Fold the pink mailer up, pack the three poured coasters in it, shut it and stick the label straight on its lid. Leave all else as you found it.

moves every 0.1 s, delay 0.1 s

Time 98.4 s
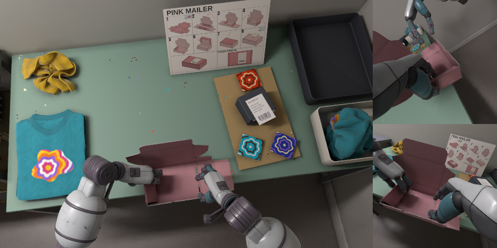C572 R514801283464593491489506599051t528543653i529606659m506622656e609802192 L457820294503600500401503487027t522456652i530409654m506407654e393786192

R535502517499503519500
R532503515499503519500
R530503514498503518500
R528502513498503518500
R525502511498503516500
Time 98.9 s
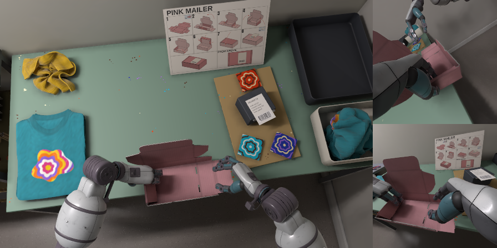C572 R530800291435575490492505600051t528543653i529606659m506622656e618804178 L457820294503600500401503487027t522456652i530409654m506407654e393786192

R516503507499502510500 Lt499498499
hold
hold
hold
L498508501
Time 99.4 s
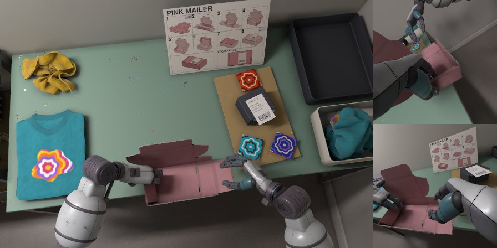C572 R535800293426567491493505600051t528543653i529606659m506622656e619805173 L457820294503600500401503487027t521456652i530409654m506407654e393786192

Lt500499500
hold
R499502502
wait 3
Rt500497501i500503500
Rt498478504i500518495m500507497
Rt496449500i501537486m500517492
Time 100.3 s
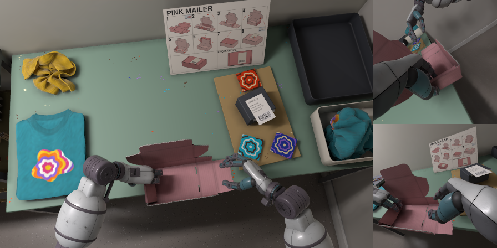C572 R535800293426567491493505600052t528542653i529608659m506622656e619806173 L457820295503600500401503487027t521456652i530410654m506407654e393786192

Rt496428484i501542478m500526486
Rt495441478i501533477m500524484
Rt497465479m500521484
Rt498486488i500508492m500511491
Rm500506495
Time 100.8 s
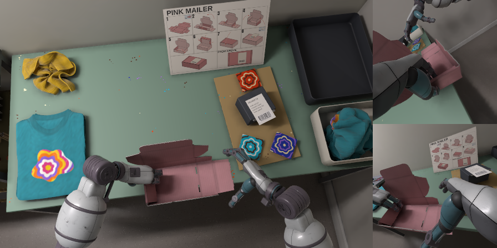C572 R535800293426567491493505600119t522461636i530657634m506654636e619806173 L457820295503600500401503487027t521456652i530410654m506407654e393786192

Rt499498497
hold
Rm500501500
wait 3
R490507505500500501500
R480513508500500503500
R473518510499500504500
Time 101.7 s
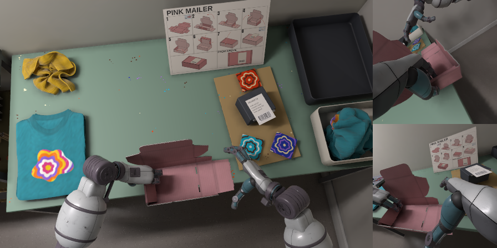C572 R534800294426567492493505600119t521456630i530660630m506661632e618806174 L457820294503600500401503487027t521456652i530410654m506407654e393786192

R471519510499500504500
R473519508500501503500
R475518505500501502500
R479516502
R482514501
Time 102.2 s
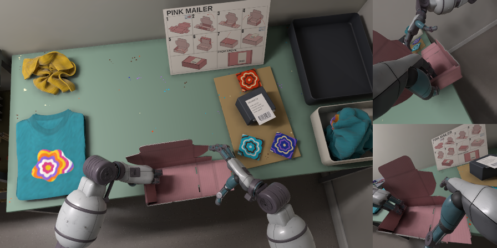C572 R520809297422562491493506600119t521456630i530660630m506661632e608811175 L457820295503600500401503487027t521456652i530410654m506408654e393786192

R483514499
R483514499500500500500
R483514499
R484513499
R490509500
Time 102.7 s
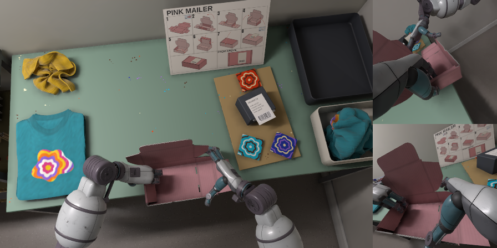C572 R511816297422562491493505600119t521456630i530660630m506661632e601814175 L457820295503600500401503487027t522456652i530410654m506408654e393786192

hold
R500501501
hold
Rt501500500 Li500500501
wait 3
R499502501t500504503i500496504m500496504
Rt500507507i500493507m500492507
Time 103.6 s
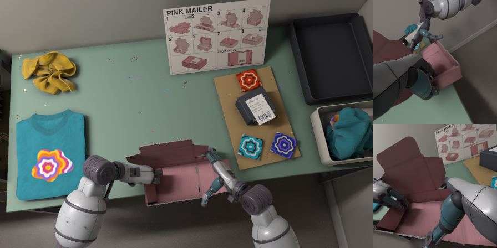C572 R509818297422562491493506600119t522455630i530660630m506661632e600815175 L457820295503600500401503487027t522456652i530410654m506408654e393786192

R500503501t500510510i500490509m500490509
Rt499511509i500489509m500489509
R499504501t499511507i500488509m500489508
Rt498512508i500488509m500489508
R497505501t498505504i500497501m500500499
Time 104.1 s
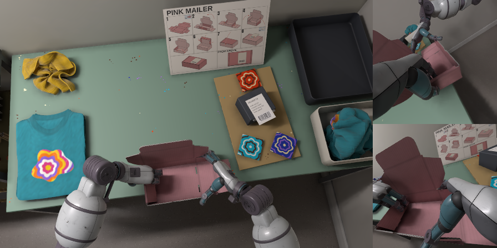C572 R510818296422562491493506600119t523463638i529648642m506646644e600815175 L457820295503600500401503487027t521456652i530410654m506408654e393786192

Rt497501499m500503497
R497506500t497499497
Rt496502501i501495503m500498502
Ri501493504m500497502
Rt496501501i501491506m500496503
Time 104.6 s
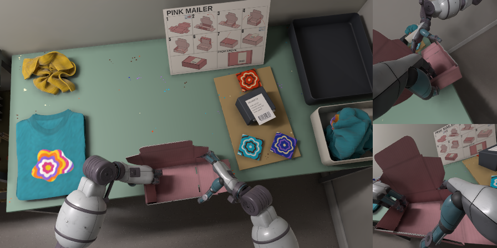C572 R509818296422562492494506600119t524470642i529647642m506645644e600815174 L457820294503600500401503487027t521456652i530410654m506408654e393786192

R498504501
Rt496505502i500492504m500497502
Rt496507502i500491504m500496501 L498506501
Rt496508503i500490504m500496501 L498504501t500499500
R498504500500498500500t496508503i500490505m500496502 L499502501t500501500m500499500
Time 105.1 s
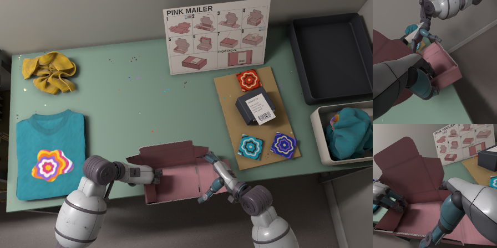C572 R510818297422562493495505600119t524471643i530644645m506640648e600815174 L457820295503600500401503487027t521456652i530410654m506408654e393786192

Ri500490505m500496502 L499501501i500499500
Rt496507503i500489505m500495502 L499500501t500502500i500499500m500498500
Rt496507503i500488505m500495502 Li500498500m500498500
Rt497508503i500489504m500495502 L499501501500499501500t500502500i500497500
Rt498509503m500495502
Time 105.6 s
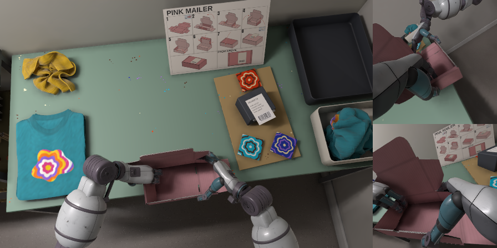C572 R510818297421561493495505600119t522477646i530635649m506635650e600815174 L457819295502600500401502487031t522458653i530408654m506406654e393785193

Rt499509503i500493503m500494502 Li500498500m500501500
Rt499510503i499491503m500493502 Lm500502500
Rt498510503i499489504m500492502 Lm500503500
Rt498508502i499490504
R498504500t498504501i499493503m499495502 L500501500m500502500
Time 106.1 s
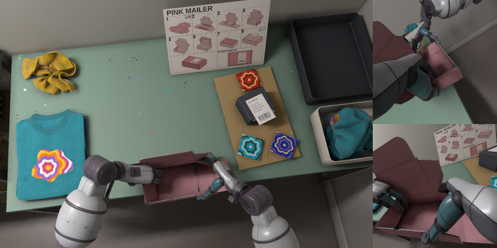C572 R509818297422561492494505600119t523482648i530635650m506633652e600815174 L457819295501600500401501486033t521460653i530406654m506406654e393785193

Rt498501500i499495502m499497502 Li500501500m500502500
Rt498498499i499497501m499499501 Lt500504501i499500501m500501500
Rt498498499i499498501m500499500 Li499503501m499500500
Rt499498499m500500499 L499502501i500505500
Rt499499499i499499500 L499503500t500501500i500501500
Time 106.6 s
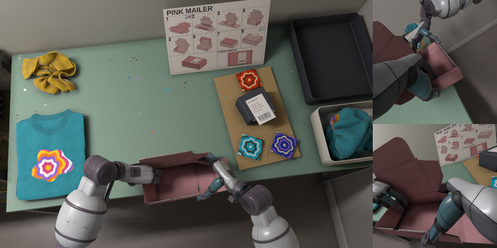C572 R509818297422562492494504600119t523478647i530636650m506634652e600815174 L457819295501600500401501486036t521463653i530406655m506407655e393785193

Rt499499499 L499503500t501495498i500504499m501502499
Rm499500500 L499503500
Rt499501500m499499501 L499503500t500496499
Rt499505501i499496501m500497501 L500503500t500497500
Rt499505502i499496502 L500503500i500503500
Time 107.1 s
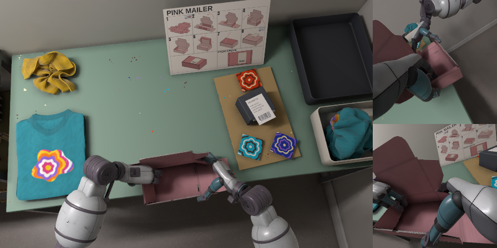C572 R509818297422562492494504600119t523476646i530637649m506635651e600815174 L456820295501600500401501486030t522460652i530410654m506409654e393786192

Rt499505502i499496502m500496501 Lt500496499m500501500
Lt500495498i500504499m500502500
Rt499501500i499497501m500498501 Lt501494498i500504499m500502500
Rt499499500 Lt501494499i500505499m500502500
Rt499498499i500498500m500499500 Lt501493499
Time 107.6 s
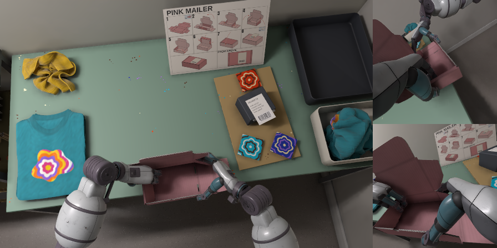C572 R509818297422562492494505600119t523479647i530636650m506634652e600815174 L456821295501600500401501486026t522458652i530412654m506411654e393786192

Lt501493498i500505499m500502500
Rt499499499i500499500m499500500 Lt501491498i500506499m500502500
Rt499501500i499498501m500498500 Li500507499m500502500
Rt499505502i499496502m500497501 Lt501490497i500507499m500502499
Rt500507502i499494502m500496501 Lt501489497i500507499m500503500
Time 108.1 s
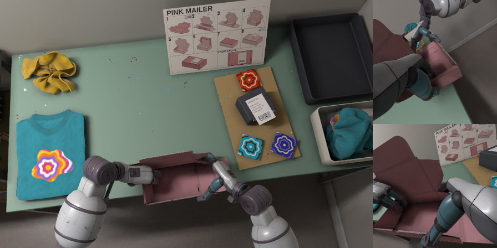C572 R509818297422562492494505600119t523476646i530637649m506635652e600815174 L456821294501600500401501486022t522456652i530414654m506413654e392786192

Ri499495502 Lt501488496i500507498m500503499
Rt499502501 L502501501t501487496i500507498
Rt499500500i499497501 Lt502486495i500507498m500502499
Ri499497501m500498501 Lt502486496i500507499m500502500
Rt500499500i500498501m500499501 Lt501486495i500507498
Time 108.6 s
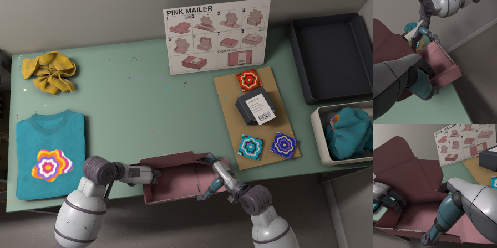C572 R509818297422562492494505600119t523479647i529636650m506634652e600815174 L456821295501600500401501486016t522453651i530418653m506417652e392786192

Lt501486495i500507498m500502500
Rt500499500i500499501m500499500 Lt501485495i500508498m500503500
Rm500499500 Lt502484494
Lt502483494i499508498m500502499
Rt500499499m501500500 Lt502483494i499508498m500502499
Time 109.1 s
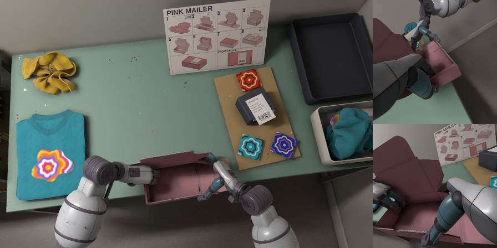C572 R510818297422562492494505600119t522477647i529637650m506634652e600815174 L455821295501600500401501486008t522449650i530422653m506420653e392786192

Rm500501500 Lt502482493i500509497m500503499
hold
Rt499500500i501498501 Li500510497
hold
Ri501499500m500501499 Lm500502500
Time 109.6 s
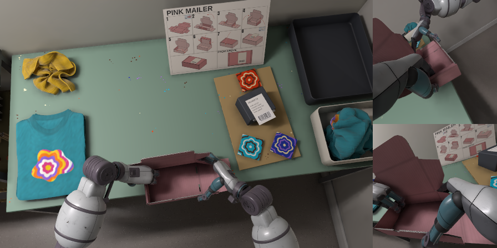C572 R510819297421561493494505600119t522476646i529638650m506635652e600815174 L455821295501600500401501486005t522448650i530423653m506422652e392786192

Rt500499500i501501499m500504498 L502499500t502483494
Ri501503497m500506496 L501499500
Li499511497m500503499
L500499501t501483493i499512496m500505498
hold
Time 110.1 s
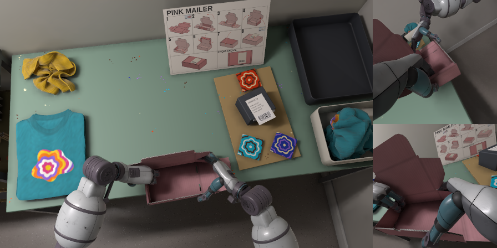C572 R509819297421561492494505600119t521475646i529641646m506641648e600815174 L456821294501600500401501486004t522446650i530422653m506422653e392786192

hold
Li500513496
hold
Ri501499501
L501500500
Ri501498501
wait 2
Rt499497498i502501499m500503498
Rt501493496i502505496m500506495
Rt499490495i501510492m500509493
